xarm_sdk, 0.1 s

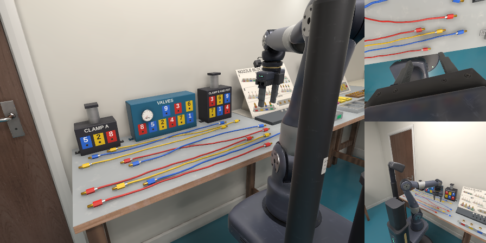R 287 -136 184, 7 0 -100, 12 -99 1, 66. Base. Camera -254 509 398, 85 -42 -33, -47 -88 -7
arm.set_servo_cartesian([287.0, -136.2, 184.2, 179.7, -3.9, 6.7])
arm.set_gripper_position(510)
base.move(0.0, 0.0, 0.0)

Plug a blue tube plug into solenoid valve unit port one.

arm.set_servo_cartesian([312.7, -79.3, 174.8, 180.0, -6.9, 11.7])
arm.set_gripper_position(251)
base.move(-0.1, 0.1, 0.0)
